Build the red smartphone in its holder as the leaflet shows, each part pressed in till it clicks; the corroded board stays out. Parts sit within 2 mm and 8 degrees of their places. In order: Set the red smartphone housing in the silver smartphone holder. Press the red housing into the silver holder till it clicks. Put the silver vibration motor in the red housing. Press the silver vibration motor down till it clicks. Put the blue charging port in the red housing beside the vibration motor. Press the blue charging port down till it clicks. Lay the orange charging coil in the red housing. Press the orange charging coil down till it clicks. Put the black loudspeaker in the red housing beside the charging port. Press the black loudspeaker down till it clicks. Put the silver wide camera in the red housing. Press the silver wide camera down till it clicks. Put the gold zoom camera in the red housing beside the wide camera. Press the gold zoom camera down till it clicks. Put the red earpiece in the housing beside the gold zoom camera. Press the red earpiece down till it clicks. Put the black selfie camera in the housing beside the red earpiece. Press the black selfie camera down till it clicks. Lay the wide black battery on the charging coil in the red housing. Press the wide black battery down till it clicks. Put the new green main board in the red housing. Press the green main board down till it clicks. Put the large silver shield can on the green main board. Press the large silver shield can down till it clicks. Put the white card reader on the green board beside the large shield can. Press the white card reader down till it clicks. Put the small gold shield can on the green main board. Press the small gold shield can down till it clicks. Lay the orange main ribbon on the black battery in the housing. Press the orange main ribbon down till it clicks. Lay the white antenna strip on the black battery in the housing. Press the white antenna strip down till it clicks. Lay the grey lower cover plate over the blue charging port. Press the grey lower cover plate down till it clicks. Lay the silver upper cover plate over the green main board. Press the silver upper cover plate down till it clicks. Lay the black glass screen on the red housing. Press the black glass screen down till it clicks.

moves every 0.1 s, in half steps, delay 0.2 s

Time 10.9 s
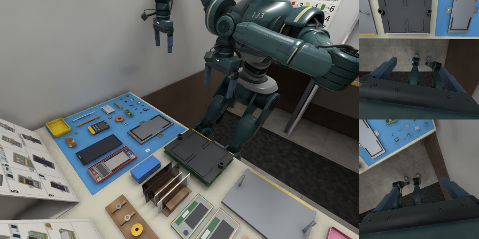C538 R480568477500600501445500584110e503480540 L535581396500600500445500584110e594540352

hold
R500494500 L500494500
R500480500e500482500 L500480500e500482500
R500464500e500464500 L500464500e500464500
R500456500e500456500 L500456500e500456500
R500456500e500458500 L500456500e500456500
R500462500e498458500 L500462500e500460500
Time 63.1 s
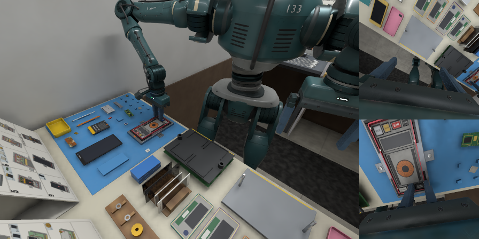C538 R477628414500600501428499569025e445528465 L570568319500600500408500540110e644527315

R502496500
R504498502
R504500502
R504500502
hold
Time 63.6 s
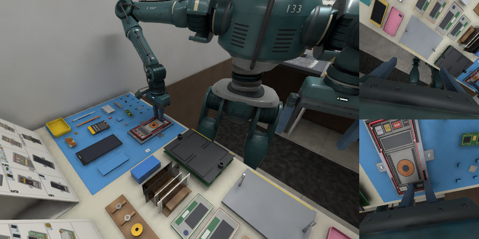C538 R477627414500600501428499569025e445528465 L570568319500600500408500540110e644527315

hold
R500500500500500500475
hold
hold
hold
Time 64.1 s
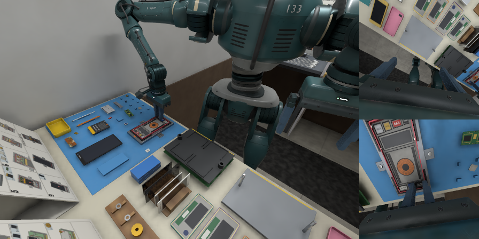C538 R478627414500600501428499569015e445528465 L570568319500600500408500540110e644527315

hold
hold
R500502500
R500504500
R500504500
R500504500
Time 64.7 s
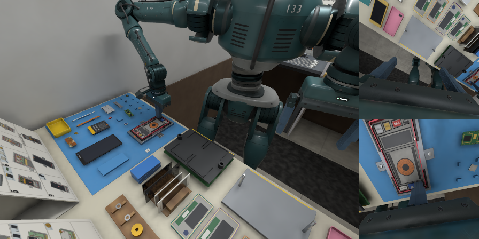C538 R478627414500600501428499569000e445528465 L570568319500600500408500540110e644527315

R500508500
R500512500
R500518500
R500524500
R500528500
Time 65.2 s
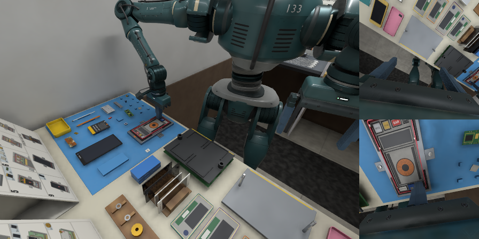C538 R478628414499600501428499569000e444528464 L570568319499600500408500540110e644527315

hold
hold
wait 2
R500506500
R500488500
R498476500
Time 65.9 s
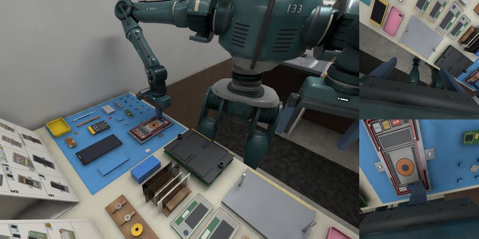C538 R478628414499600501428498569000e444529464 L571568320499600500408500540110e644527315

R492470500498498500523
R468476494500496500500
R443484488500494500500
R419490481500494500500
R405494478500494500500
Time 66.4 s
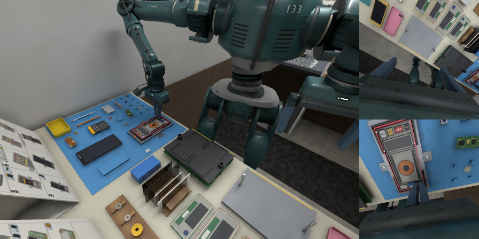C538 R475623414499600501427499568009e447526469 L570568319499600500408500540110e644527315

R399500478500494500500
R401506480500494500500
R415514483500494500500
R433520486500494500500
R460522492
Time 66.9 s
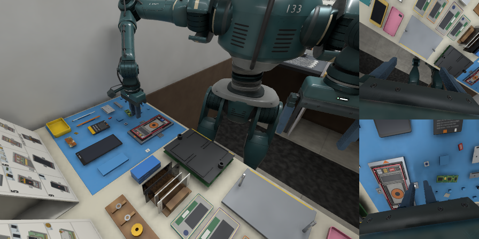C538 R450622408500600501423499564023e447525470 L570568319500600500408500540110e644527315

R482520497500498502500
R494512500
hold
hold
hold
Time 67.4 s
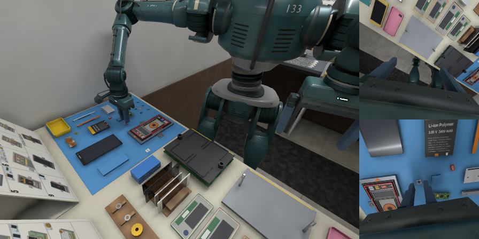C538 R440627406500600501421499562023e445527466 L570568319500600500408500540110e644527315

R502514500
R502528500
R500526500500502500500
R500514500
R500506500
hold
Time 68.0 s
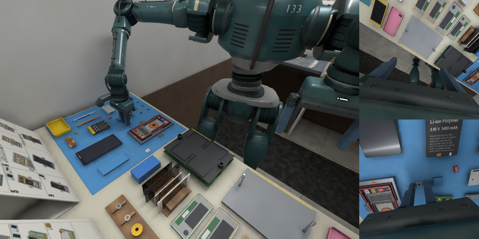C538 R440631406499600501422499562023e444528464 L570568319500600500408500540110e644527315

hold
R500500500500500500497
hold
R500500500500500500497
hold
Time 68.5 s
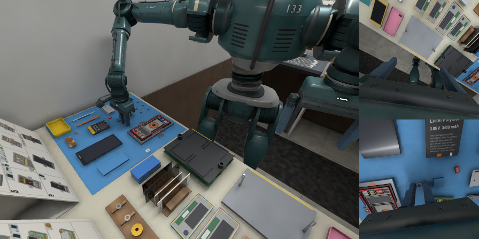C538 R440632406499600501422499562020e444528463 L570568319500600500408500540110e644527315

R500500500500500500497
hold
R500500500500500500497
hold
R500500500500500500497
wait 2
R500490500
R502478498
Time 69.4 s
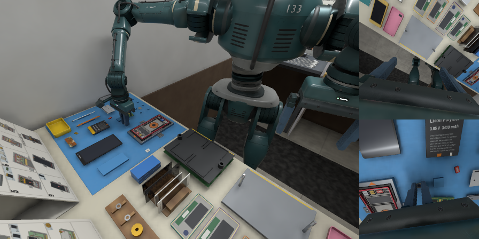C538 R440632406499600501422499562012e444528463 L570568319500600500408500540110e644527315

R511464489500502500500
R524456475500504500500
R545462455500506500500
R562476438500506498500
R568492430500506498500
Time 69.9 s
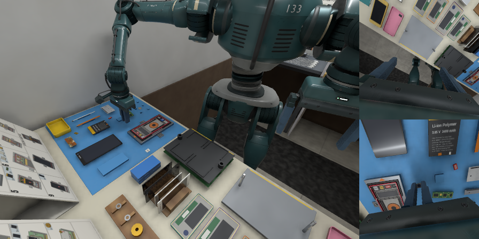C538 R442625404499600501423499563012e445527465 L570568319500600500408500540110e644527315

R568502430500506500500e479516425
R560512442500504500500
R543518453500504500500
R526522474500504500500
R511520489498504500500
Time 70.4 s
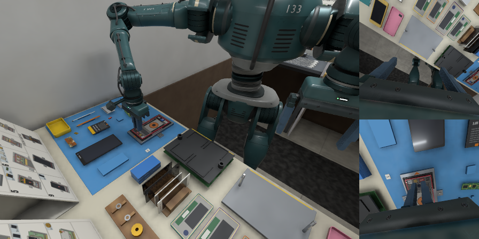C538 R460623386499600501426499567012e440531449 L570568319500600500408500540110e644527315

R504512498
hold
R500500500
hold
hold
